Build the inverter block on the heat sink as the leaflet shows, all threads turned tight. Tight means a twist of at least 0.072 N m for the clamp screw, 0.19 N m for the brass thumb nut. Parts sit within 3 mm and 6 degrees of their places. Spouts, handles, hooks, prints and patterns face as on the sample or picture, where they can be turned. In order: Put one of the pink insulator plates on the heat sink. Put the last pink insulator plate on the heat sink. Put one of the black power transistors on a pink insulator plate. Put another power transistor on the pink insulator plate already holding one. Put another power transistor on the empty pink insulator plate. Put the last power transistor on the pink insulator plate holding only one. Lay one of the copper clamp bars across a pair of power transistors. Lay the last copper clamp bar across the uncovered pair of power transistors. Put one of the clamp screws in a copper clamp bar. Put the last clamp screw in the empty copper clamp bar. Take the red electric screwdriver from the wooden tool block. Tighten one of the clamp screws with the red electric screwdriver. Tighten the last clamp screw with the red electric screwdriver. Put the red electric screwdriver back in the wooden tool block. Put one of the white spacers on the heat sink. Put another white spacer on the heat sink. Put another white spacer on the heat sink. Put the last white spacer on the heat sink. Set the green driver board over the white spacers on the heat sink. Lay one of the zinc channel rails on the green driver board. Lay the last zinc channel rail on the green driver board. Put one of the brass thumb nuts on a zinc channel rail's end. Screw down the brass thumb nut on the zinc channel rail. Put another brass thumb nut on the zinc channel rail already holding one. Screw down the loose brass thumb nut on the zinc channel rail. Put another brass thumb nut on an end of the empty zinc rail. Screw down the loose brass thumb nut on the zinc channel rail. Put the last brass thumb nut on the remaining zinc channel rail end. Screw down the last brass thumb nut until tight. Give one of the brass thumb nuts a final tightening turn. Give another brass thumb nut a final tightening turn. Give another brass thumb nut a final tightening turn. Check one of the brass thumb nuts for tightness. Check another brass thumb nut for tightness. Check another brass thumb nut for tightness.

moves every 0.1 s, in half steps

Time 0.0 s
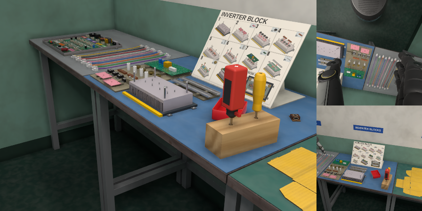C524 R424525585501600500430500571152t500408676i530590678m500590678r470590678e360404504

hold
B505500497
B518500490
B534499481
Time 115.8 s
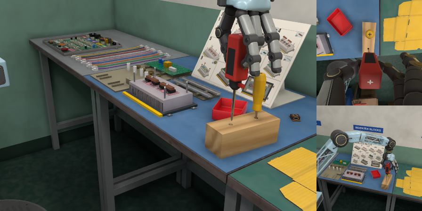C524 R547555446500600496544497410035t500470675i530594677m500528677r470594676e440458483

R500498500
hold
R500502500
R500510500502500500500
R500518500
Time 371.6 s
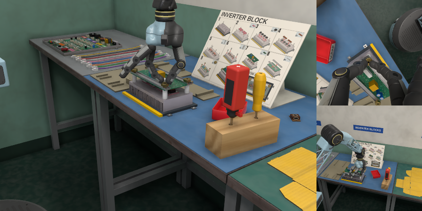C524 R505587505500600500401500516003t500484677i530626656m500510677r470629653e422444473

R502516500500588500500
R502516500500596500500m500500501
R502516500498598500500
R502516500498598498500
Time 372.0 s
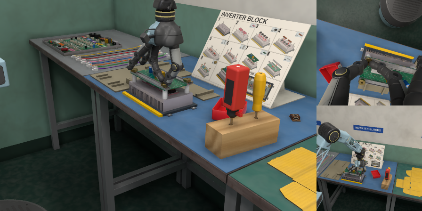C524 R505587505500600500434500575003t500484677i530626656m500510676r470629653e421442481

R502516498498600498500
R502516496500600500500
R502516496500598500500
R499516494498598500500
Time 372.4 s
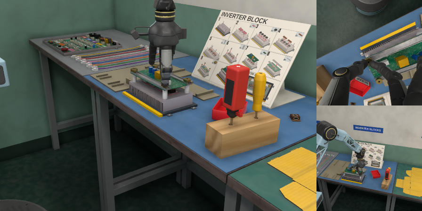C524 R505587505500600501499499600003t500484677i530626656m500511676r470629653e421441490

R500516496498600500500
R499516494498600500500
R499516494498598502500
R499516494498598502500
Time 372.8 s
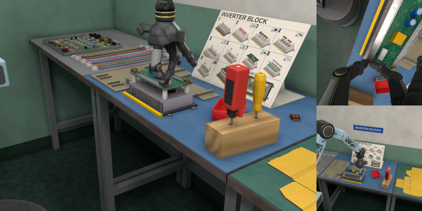C524 R505587505500600501565499576003t500485677i530626656m500511676r470629653e420440498

R497516494498600502500
R497516494498600500500
R498516496498598500500
R496514497498598502500
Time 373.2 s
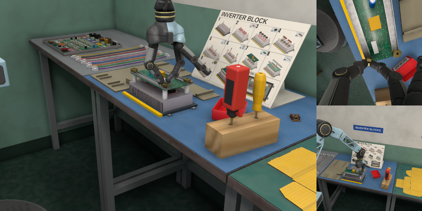C524 R505587505501600501599499514003t500485677i530626656m500511676r470629653e419441506

R496514497498600502500
R496516497498600502500
R496514497498598502500
R496514498498598502500
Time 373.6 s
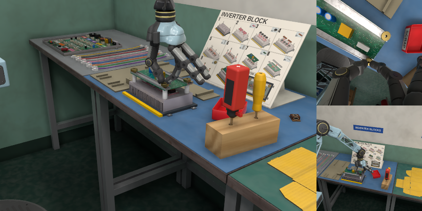C524 R506587505501600500584499445003t500484677i530626656m500510676r470629653e419442514

R494514499500598502500
R494514501500598502500
R494514501500598502500
R496514500498598502500
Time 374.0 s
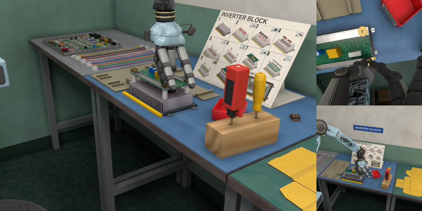C524 R505588505501600500527500404002t500484677i530626656m500510676r470629653e419444523

R496514500498600502500
R496514502500600502500
R496514502500598502500m500500501
R498514502500598502500
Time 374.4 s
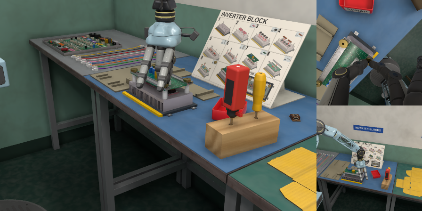C524 R505588504500600500457500410002t500484677i530626656m500510676r470629653e419447533

R498514504500598500500
R498514504500598500500
R500512504500598500500
R500514504500598502500e507540562
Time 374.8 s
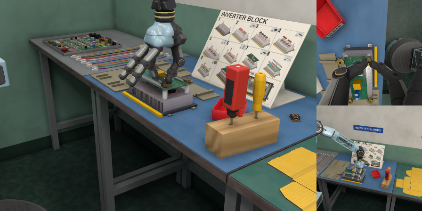C524 R505588505500600500408501460002t500484677i530626656m500510676r470629653e419452543

R500512502500590502500e508546566
R502512502498578500500
R502512502498562500500
R502512500500546500500
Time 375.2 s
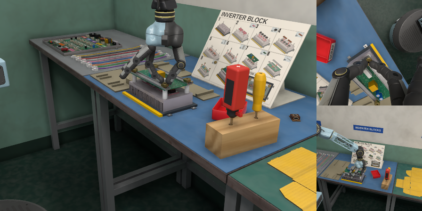C524 R504588505500600500401500511002t500484677i530626656m500510676r470629653e419459554

R502512500500526500500
R502512500
R502512500500504500500
hold
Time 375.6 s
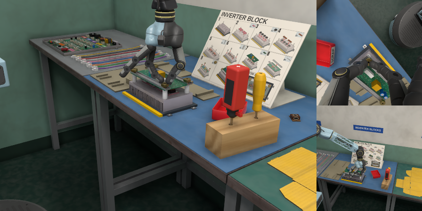C524 R504588505500600500402500519002t500484677i530626656m500510676r470629653e419460555

hold
R502498500
R502486500500498498500
R502486498500484498500
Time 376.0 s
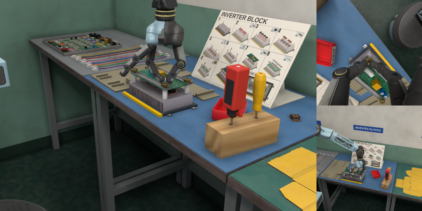C524 R505586505500600500401500517002t500484677i530626656m500510677r470629653e419459555

R500490498500468500500
R502498500500448500500
R500500502500432500500
R498500502500418500500
